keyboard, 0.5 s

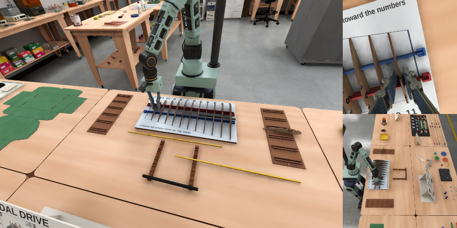R -131 582 705, 0 100 1, -97 0 25, 19. Base. Camera 611, -5 68 73, 100 7 0

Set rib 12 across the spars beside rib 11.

> d2 r32 s1
